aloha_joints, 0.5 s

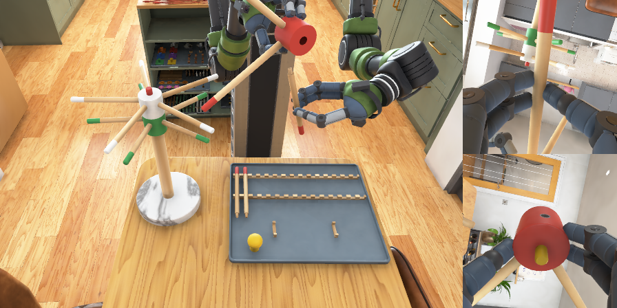R joints -9 22 140 -7 -107 -20, 622 -136 1488, 96 26 6, -14 28 95, 42, tips 0 -30 145, 12 29 146, -12 30 146. L joints -10 32 89 54 -71 -140, 633 -93 1327, -25 -93 -26, 96 -21 -17, 5, tips 0 10 144, 12 -12 146, -12 -12 146. Torso joints 816. Base. Camera 1198 -315 1762, -71 10 -69, 14 99 0
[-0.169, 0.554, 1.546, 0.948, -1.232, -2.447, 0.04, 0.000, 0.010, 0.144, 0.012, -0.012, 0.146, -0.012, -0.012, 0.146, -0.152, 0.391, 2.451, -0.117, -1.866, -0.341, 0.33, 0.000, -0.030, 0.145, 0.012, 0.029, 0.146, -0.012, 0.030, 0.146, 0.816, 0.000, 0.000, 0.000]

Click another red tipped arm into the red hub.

[-0.160, 0.560, 1.564, 1.006, -1.185, -2.485, 0.00, 0.000, -0.015, 0.130, 0.012, 0.012, 0.134, -0.012, 0.011, 0.134, -0.152, 0.391, 2.452, -0.118, -1.865, -0.342, 0.22, 0.000, 0.001, 0.133, 0.012, 0.005, 0.139, -0.012, 0.003, 0.137, 0.816, 0.000, 0.000, 0.000]
